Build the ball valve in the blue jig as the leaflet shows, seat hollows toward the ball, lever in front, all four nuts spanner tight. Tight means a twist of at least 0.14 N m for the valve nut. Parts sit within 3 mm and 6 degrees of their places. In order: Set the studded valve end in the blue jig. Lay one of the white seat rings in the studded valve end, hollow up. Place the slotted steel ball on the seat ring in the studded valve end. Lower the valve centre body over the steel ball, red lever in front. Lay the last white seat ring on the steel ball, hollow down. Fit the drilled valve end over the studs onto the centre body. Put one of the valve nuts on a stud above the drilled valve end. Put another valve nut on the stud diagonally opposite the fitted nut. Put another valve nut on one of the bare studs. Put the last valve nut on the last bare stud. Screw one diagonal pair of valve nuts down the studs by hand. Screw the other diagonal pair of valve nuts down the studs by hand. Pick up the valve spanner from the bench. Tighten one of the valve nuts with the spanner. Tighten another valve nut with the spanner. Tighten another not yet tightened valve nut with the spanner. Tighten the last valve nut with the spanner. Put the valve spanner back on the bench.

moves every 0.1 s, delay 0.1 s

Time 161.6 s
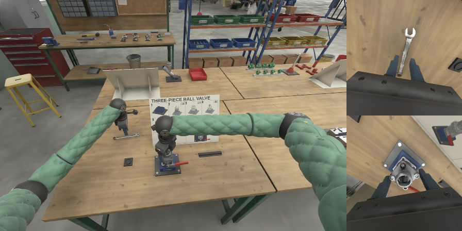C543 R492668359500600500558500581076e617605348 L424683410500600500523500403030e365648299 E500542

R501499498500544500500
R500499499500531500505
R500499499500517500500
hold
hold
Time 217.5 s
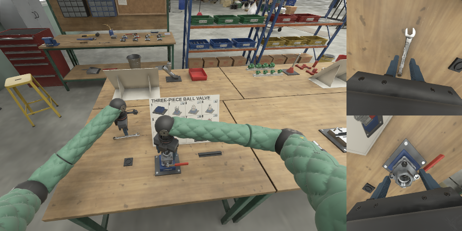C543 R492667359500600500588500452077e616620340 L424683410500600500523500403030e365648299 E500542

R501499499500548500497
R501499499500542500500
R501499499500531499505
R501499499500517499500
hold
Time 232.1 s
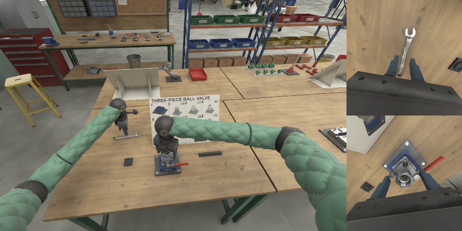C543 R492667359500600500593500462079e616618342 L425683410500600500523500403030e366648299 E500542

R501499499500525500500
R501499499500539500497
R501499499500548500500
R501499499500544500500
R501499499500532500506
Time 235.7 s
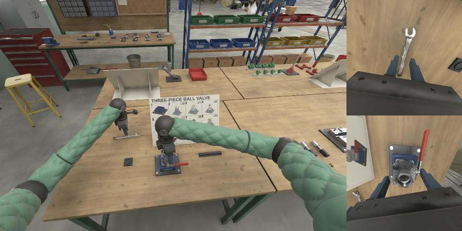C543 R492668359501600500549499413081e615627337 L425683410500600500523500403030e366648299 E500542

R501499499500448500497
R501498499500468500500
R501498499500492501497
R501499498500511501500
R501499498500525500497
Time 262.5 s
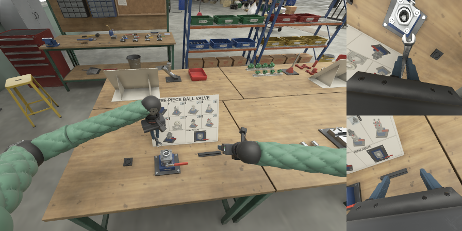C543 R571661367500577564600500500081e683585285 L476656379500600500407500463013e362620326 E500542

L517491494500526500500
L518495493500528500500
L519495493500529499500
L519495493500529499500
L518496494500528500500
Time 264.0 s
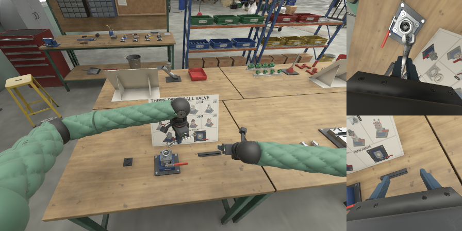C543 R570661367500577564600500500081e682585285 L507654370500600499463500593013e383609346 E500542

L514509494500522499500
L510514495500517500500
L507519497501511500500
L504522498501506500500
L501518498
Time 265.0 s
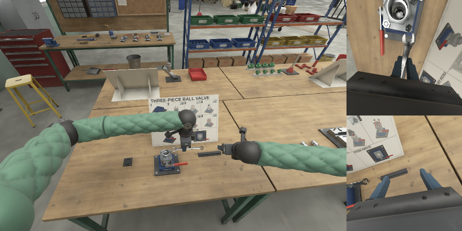C543 R570661367500577564600500500081e682585285 L514667368500600500496500600013e389613347 E500542

L499499498500501500500
L498499497500503500500
L497499496500504500500
L495499496500503500500
L494499497500502500500
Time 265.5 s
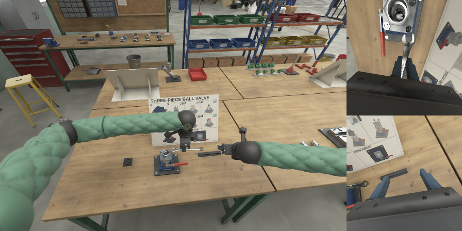C543 R570661367500577564600500500081e682585285 L513668367500600500500500600013e389613347 E500542

L494499497
L494499498e498497501
L495499498
hold
hold
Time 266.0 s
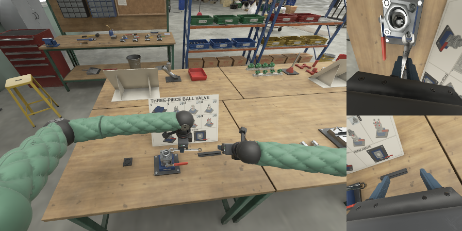C543 R570661367500577564600500500081e682585285 L511668366500600500501500600013e386612346 E500542

hold
L498498499
L496498498
L495498498
L495498497500502500500
L496499495500508500500
L498499492500514500500
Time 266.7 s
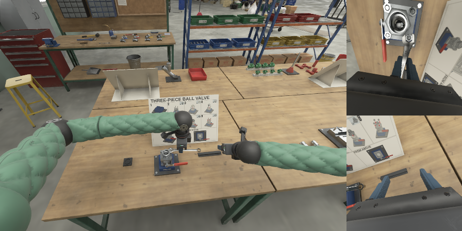C543 R570661367500577564600500500081e682585285 L509667366500600499502501600013e385611346 E500542

L498499490500517500500
L497499490500518500500
L497499490500518500500
L496498490500519500500
L495498490499518500500
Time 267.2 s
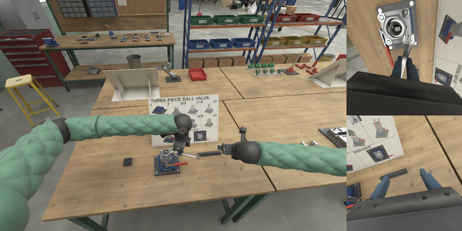C543 R570661367500577564600500500081e682585285 L509668362500600500532500595013e384609347 E500542

L495498491499518500500
L494499491500518500500
L493499491500519500500
L494499493500516500500
L494499494500512501500
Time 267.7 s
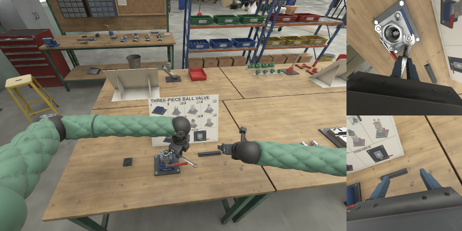C543 R570661367500577564600500500081e682585285 L507668357500600500562500579013e381605347 E500542

L496499496500507501500
hold
hold
L499498500500497500500
L500498502500493500500
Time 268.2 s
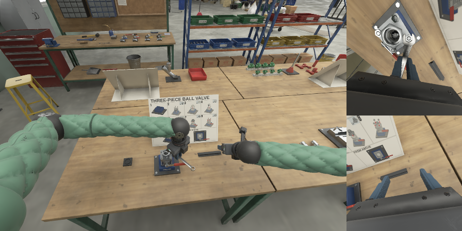C543 R570661367500577564600500500081e682585285 L506668356500600500570500572013e380604347 E500542

L502498500500494500500
L505498497e509498505
L509498494e512499506
L511498491500502500500e514503505
L507497483500511500500
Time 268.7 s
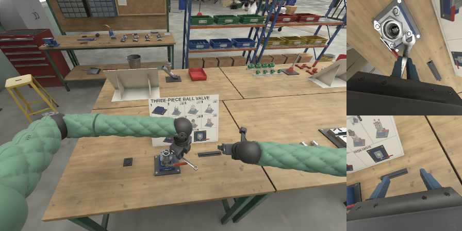C543 R570661367500577564600500500081e682585285 L509668355500600500565500576013e383604348 E500542

L501495476500520500500
L496494470500525500500
L493495468499527500500
L487496469499527500500
L481496472500527500500
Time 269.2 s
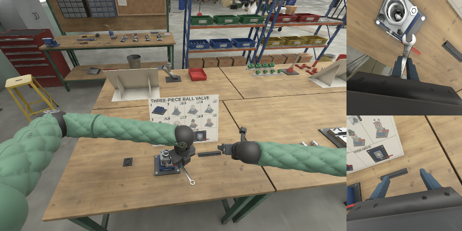C543 R570661367500577564600500500081e682585285 L509666342500600500590500543013e384602349 E500542

L475498477500525500500
L470499483500525500500
L466499491500525500500
L464500496500525500500
L464502501499525500500
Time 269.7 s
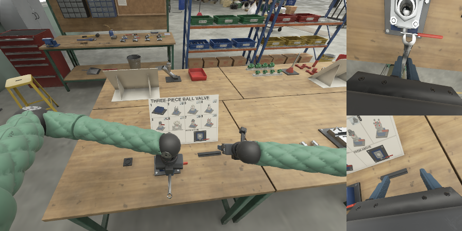C542 R570661367500577564600500500081e682585285 L494666333500600501600500496013e372595346 E500542

L466502504499525500500
L473502505500520500500
L481501505501515500500e485486493
L490500502500508500500
hold
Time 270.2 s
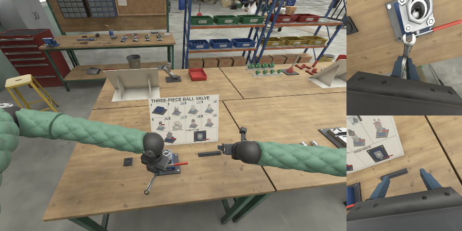C542 R571661367500577564600500500081e683585285 L480667335500600500592500461013e358587339 E500542

hold
L499498499
hold
L500499500500499500500
L501500501500498500500
L501500503500498500500
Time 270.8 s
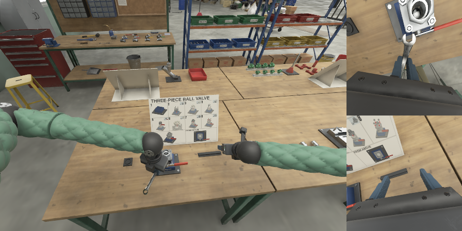C542 R571661367500577564600500500081e683585285 L480667336500600500592500461013e357586338 E500542

L501500505501498500500
L500499505
L499499504
hold
hold
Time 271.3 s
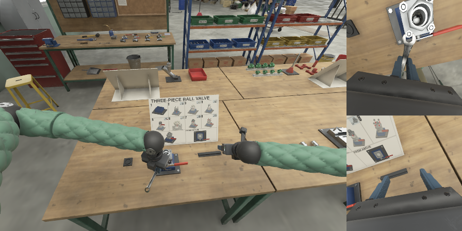C542 R571661367500577564600500500081e682585285 L481668338500600500593500463013e358586339 E500542

L499498499
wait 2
L499499501
L499499502
L499499503
L499499503500501500500
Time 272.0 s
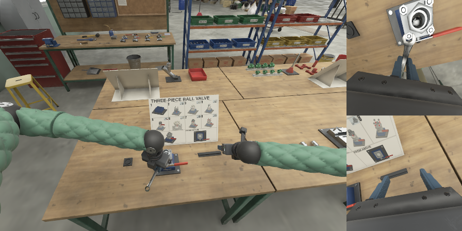C542 R571661367500577564600500500081e682585285 L481668339500600500593500463013e358586339 E500542

L496499503500506500500
L493498502500512500500
L492498502500516500500
L492498503500516500500
L492498503501516500500
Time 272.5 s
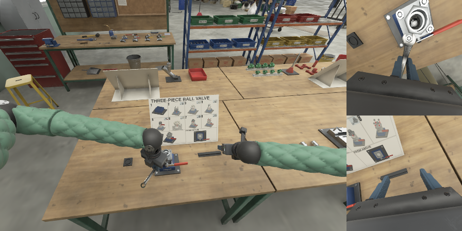C542 R571661367500577564600500500081e683585285 L479668341500600500584500446013e356584339 E500542

L492498504501517500500
L493498504500516500500
L493498505500516500500
L493499505501517500500
L493499506501517500500
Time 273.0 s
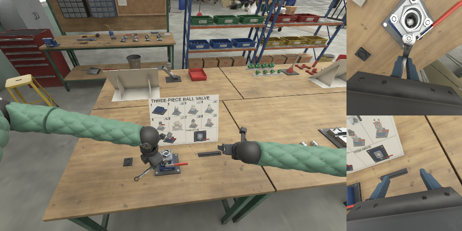C542 R571661367500577564600500500081e683585285 L475668344500600499565500424013e354580338 E500542

L494498506501517500500
L494498506501516500500
L495498505501514500500
L496498504501511500500
L498498502501507500500
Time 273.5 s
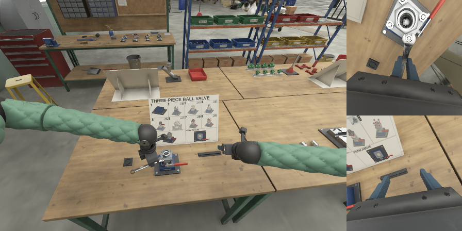C542 R571661367500577564600500500081e683585285 L473668347500600500542500409013e353576338 E500542

L498498501
hold
hold
L500498498500497500500
L500498496500493500500
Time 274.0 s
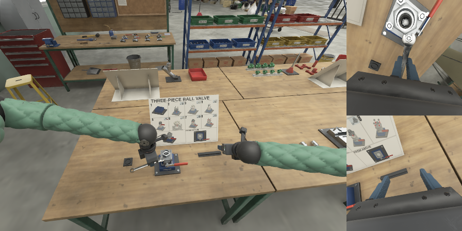C542 R571661367500577564600500500081e683585285 L473668347500600500539500408013e353575338 E500542

L499498495e501500501
L496499494500498500500e499498500
L493498492500499500500
L492498489500497500500
L498497486500489500500
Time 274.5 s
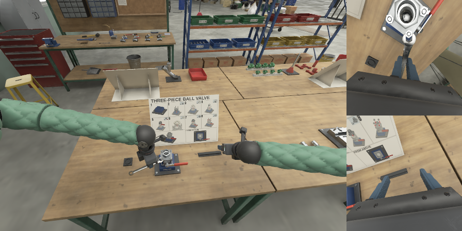C543 R571661367500577564600500500081e683585285 L471667344500600500545500411013e352575337 E500542

L506498483500481500500
L513497483500476500500
L517497483500473500500
L519496484500472500500
L520496485500472500500
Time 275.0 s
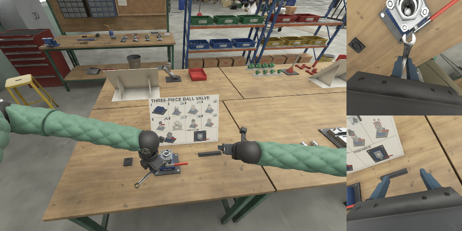C542 R571661367500577564600500500081e683585285 L477666336500600500577500436013e354581338 E500542

L522496487500471500500
L522498490500472500500
L523498494501472500500
L523498497500472500500
L524498499500471500500
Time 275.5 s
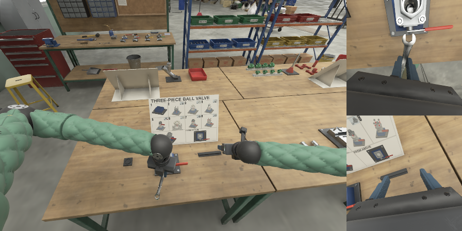C542 R571661367500577564600500500081e683585285 L489665331500600500599500484013e365591343 E500542

L525499501500471500500
L524499505501471500500
L523499507501471500500
L520500511500472500500
L518500513500473499500e517511504
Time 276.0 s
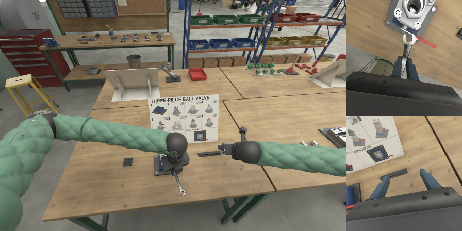C543 R570661367500577564600500500081e682585285 L503665334499600500592501538013e377601347 E500542

L516500516500472499500
L516501517500471500500
L515502518500471500500
L513501518501473500500
L509501515501478500500
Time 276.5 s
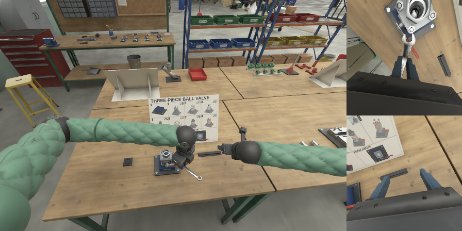C543 R570661367500577564600500500081e682585285 L512667344499600499560501580013e385608348 E500542

L505500510500485499500
L502499505500492499500
hold
hold
hold
hold
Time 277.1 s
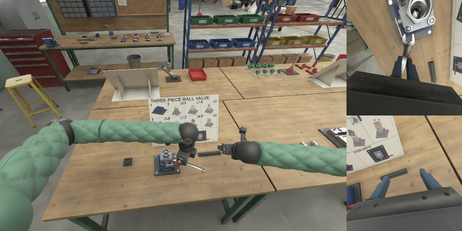C543 R570661367500577564600500500081e682585285 L514667348500600500543500590013e388612347 E500542

L498499499500501500500
L496500498
L494500499500501500500
L492499500
L493498500
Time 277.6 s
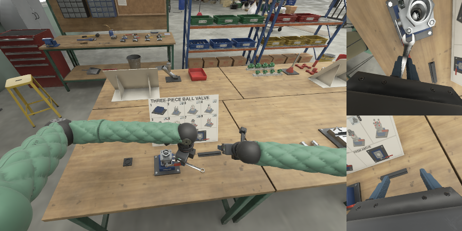C543 R570661367500577564600500500081e682585285 L512668348500600499545501589013e387612347 E500542

L495498499
L497499499
hold
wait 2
L498498499
L496498499
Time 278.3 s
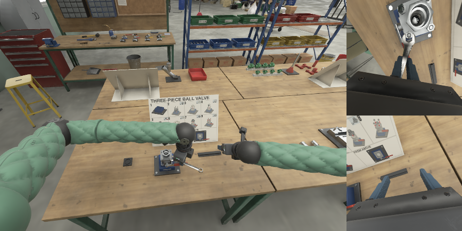C543 R570661367500577564600500500081e682585285 L511668348500600499545501589013e385611346 E500542

L495498500
L494499499500501500500
L494499496500507500500
L495499493500513500500
L494499493500515500500
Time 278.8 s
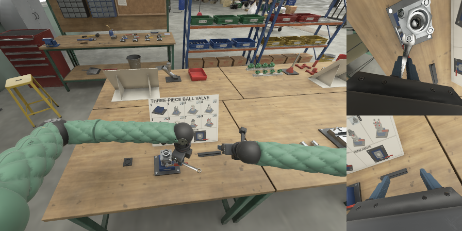C543 R570661367500577564600500500081e682585285 L509668348500600500549500587013e383610345 E500542

L494498493500515500500
L494498493500516500500
L493498493500517501500
L493498493500516501500
L492498494500516501500
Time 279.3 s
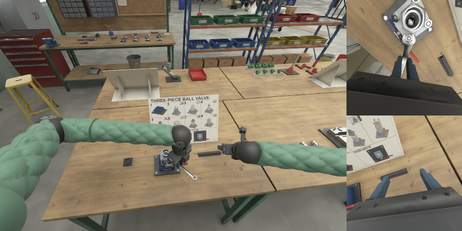C543 R570661367500577564600500500081e682585285 L507668344500600500572500569013e381607346 E500542

L492498494500516501500
L491498494500517500500
L491498495500517500500
L491498495500516501500
L492499496500515501500
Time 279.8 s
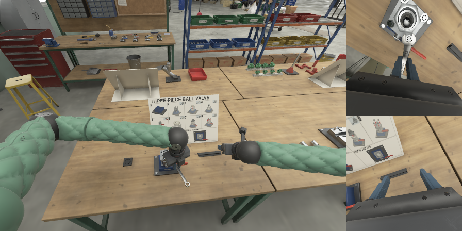C543 R570661367500577564600500500081e682585285 L503668342501600500589500545013e377603346 E500542

L493499497500512501500
L495498498500507501500
hold
hold
L499499500501497501500
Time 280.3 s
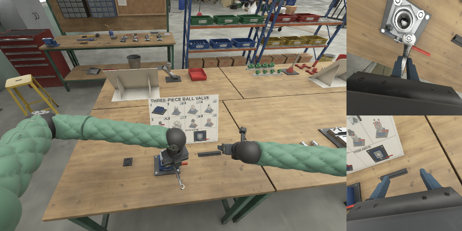C543 R570661367500577564600500500081e682585285 L501668341500600499595500531013e376601346 E500542

L501499500501494501500e506500503
L502498498500494500500
L503498496
L505498492
L508497490500498500500
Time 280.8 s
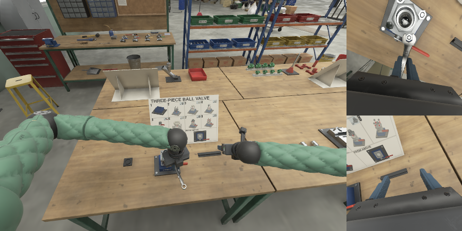C543 R570661367500577564600500500081e682585285 L503668341500600500593500537013e377602346 E500542

L513497497500490500500
L516496506500482500500
L518495513500476500500
L518496517501473500500
L516496519501473500500
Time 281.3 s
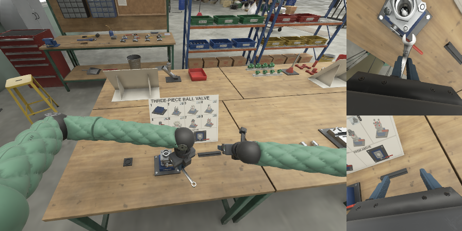C542 R570661367500577564600500500081e682585285 L510667342500600499581501558013e385606349 E500542

L514496521500472500500
L510497523500472500500
L507498524501473500500
L503498526501472500500
L500498526500472500500
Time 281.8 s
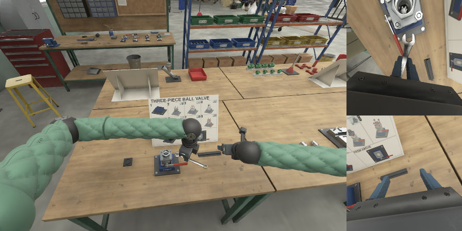C543 R570661367500577564600500500081e682585285 L517666354499600500542501591013e392611349 E500542

L496500525500472499500e502506498
L493501523501473500500
L490501523501472500500
L488502521500473500500
L489501516500479500500
